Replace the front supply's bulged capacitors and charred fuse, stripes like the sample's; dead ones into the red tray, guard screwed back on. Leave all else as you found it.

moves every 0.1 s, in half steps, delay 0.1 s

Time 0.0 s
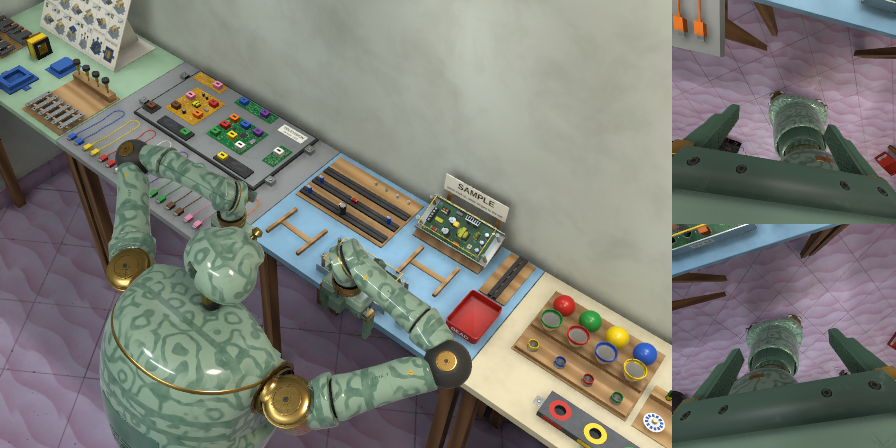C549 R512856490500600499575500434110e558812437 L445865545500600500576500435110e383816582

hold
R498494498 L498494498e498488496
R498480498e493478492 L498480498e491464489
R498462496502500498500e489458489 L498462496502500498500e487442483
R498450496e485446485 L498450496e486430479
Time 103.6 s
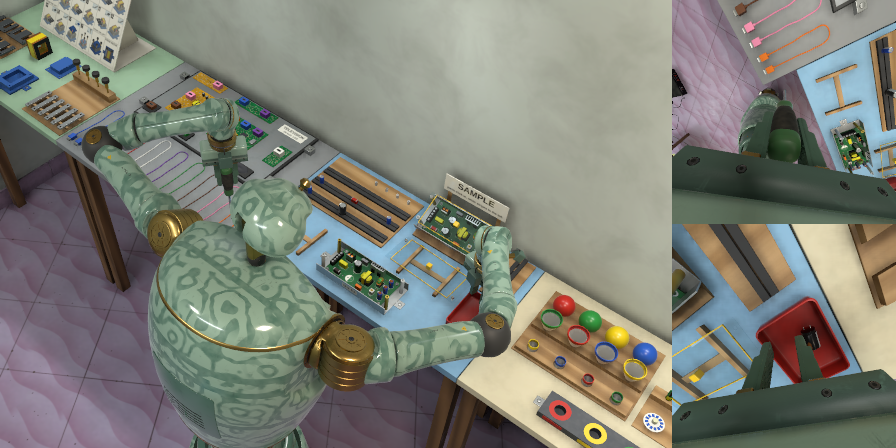C549 R598889532500600500550500414017e584825462 L437840586500600500598500521029e367802577

R418470506500486500500e502494494
R406490507500484500500e496508504
R400500505500484502500
R398500505500484502500
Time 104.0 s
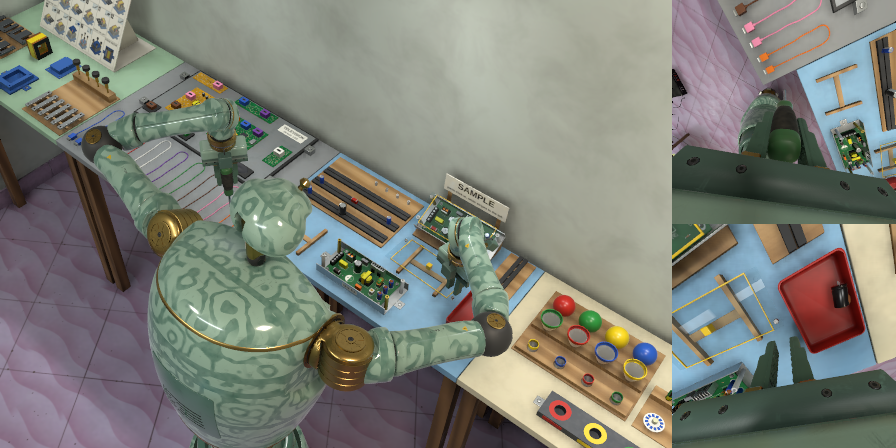C549 R579884534501600500559500420016e584823462 L437840586500600500598500521029e367802577

R398500507498484500500
R400498507498484500500
R398498507500484502500
R400500507500484502500
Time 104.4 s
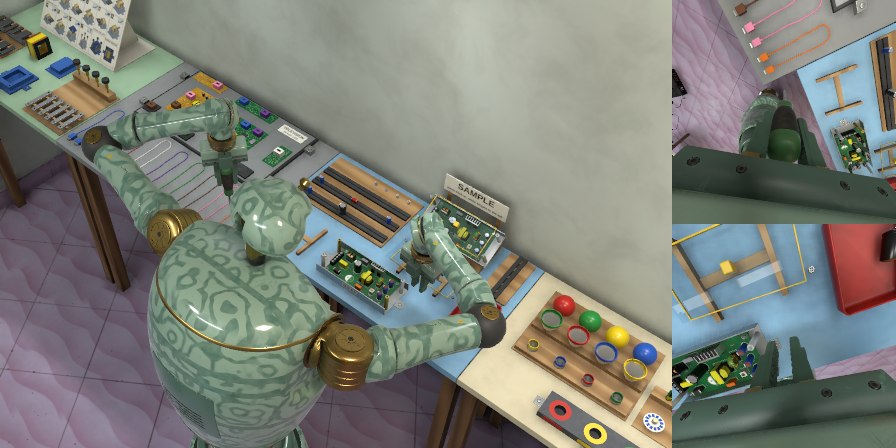C549 R560884536501600500568499426016e582824467 L437840586500600500598500521029e367802577

R406506505500486500500e477516542
R416512504500486500500e477522540
R446524504
R474532502500496502500
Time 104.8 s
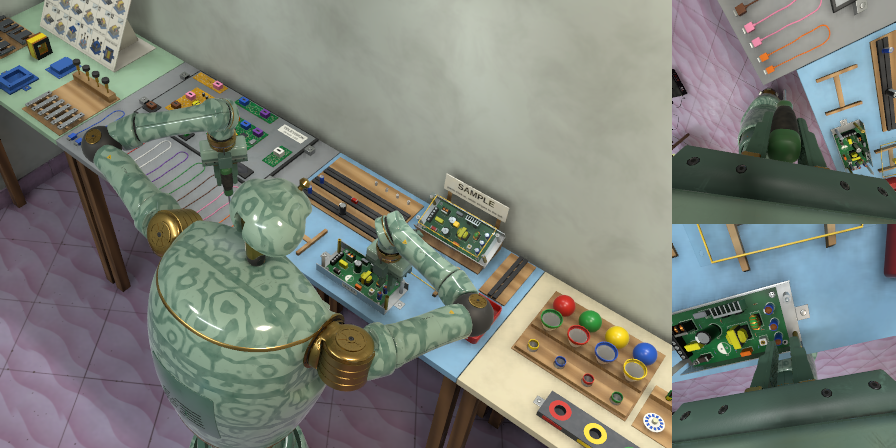C549 R537886537501600500576499435016e578827476 L437840586500600500598500521029e367802577

R492522501 L500498498
hold
hold
hold
R502512498
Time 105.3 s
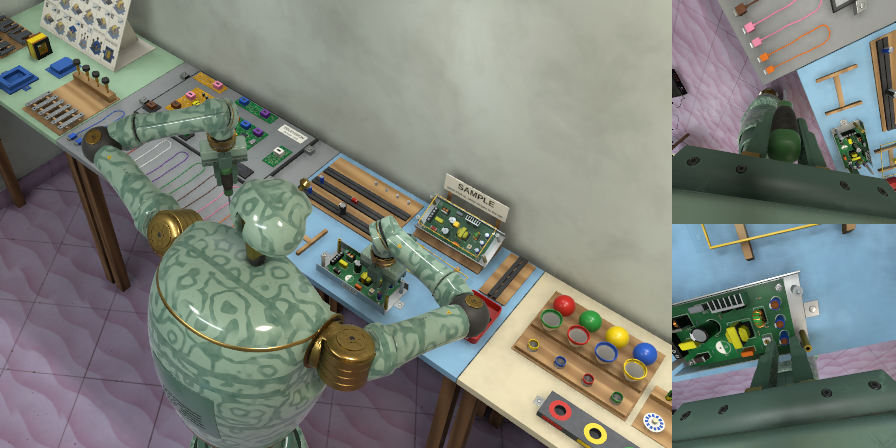C549 R536890538500600500577500436016e576830478 L437840586500600500598500521029e367802577

R502524498
R502526500
R500520500
R500510498
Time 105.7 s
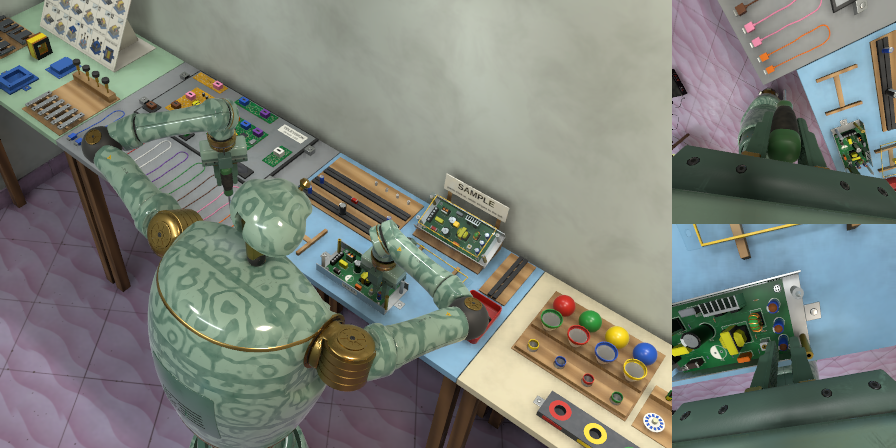C549 R536894537500600500577500436016e576832477 L437840586500600500598500521029e367802577

hold
R500500500
R500500500500500500484
hold
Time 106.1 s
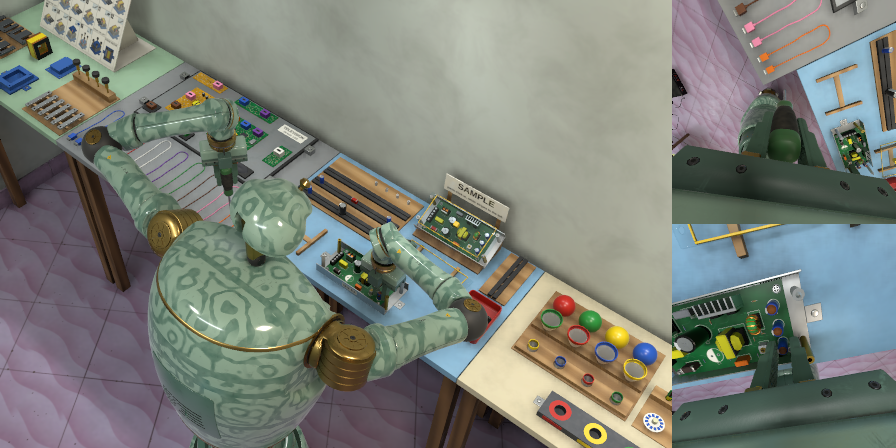C549 R536895537500600500577500436016e576833477 L437840586500600500598500521029e367802577

hold
hold
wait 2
R500488498
R500476498
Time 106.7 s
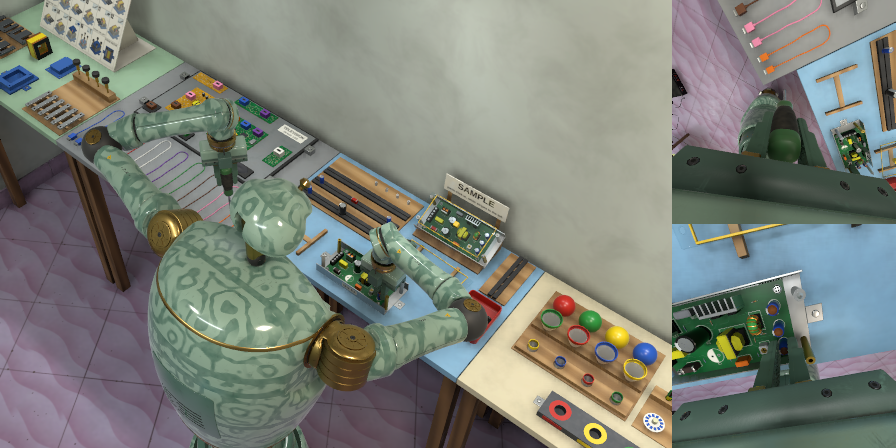C549 R536895538500600500577500436012e576833477 L437840586500600500598500521029e367802577

R500456498
R504444498
R530444494500504500500
R557452488500510500500
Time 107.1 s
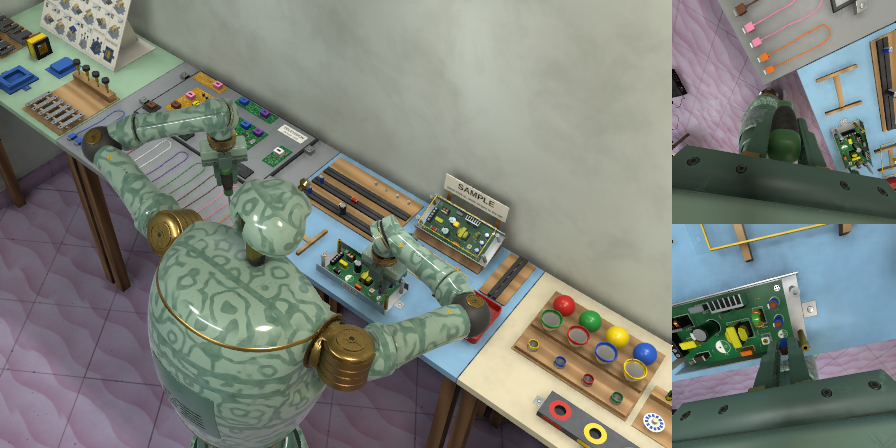C549 R536887537500600500577500436012e577828477 L437840586500600500598500521029e367802577

R581472484500512500500e525484454
R597490483500514500500
R603500481500516500500
R601498481500516498500
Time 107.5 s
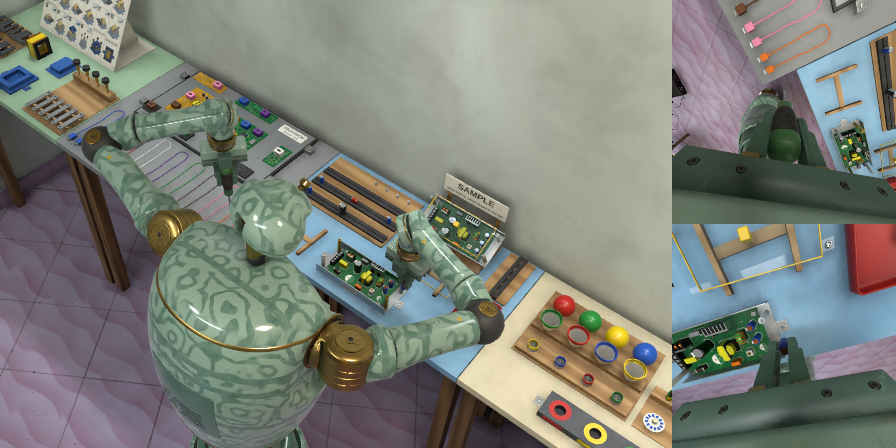C549 R553881534499600500571500429012e582824468 L437840586500600500598500521029e367802577

R603498481500516498500
R601500481500516500500
R603498481500516500500
R601498483500516498500
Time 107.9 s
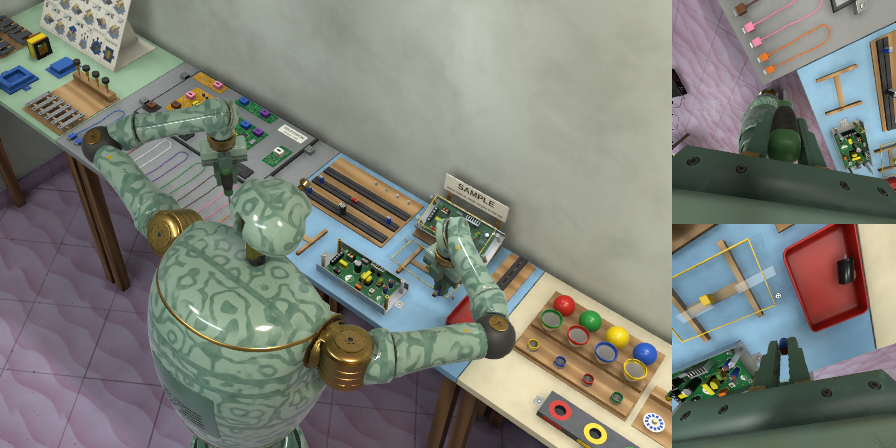C549 R576881530499600500562500421012e586821458 L437840586500600500598500521029e367802577

R597500483500514498500
R589504484500514498500
R559518488500510498500
R530530494
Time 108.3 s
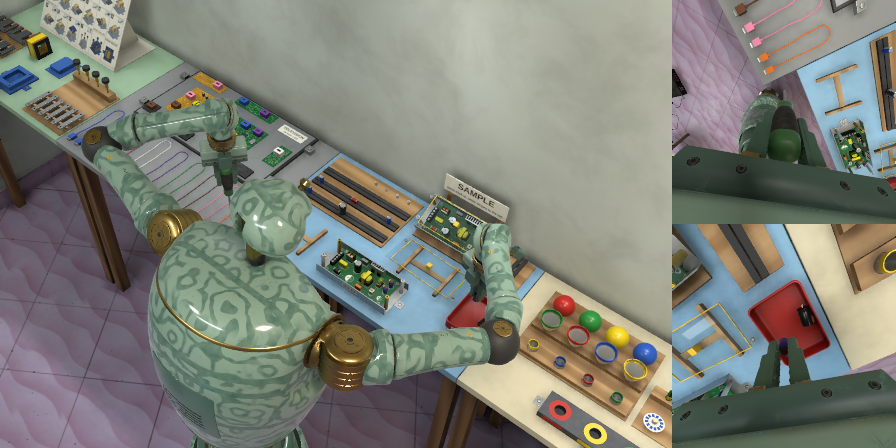C549 R597881526500600500552500415011e586820455 L437840586500600500598500521029e367802577

R510522497
hold
hold
hold
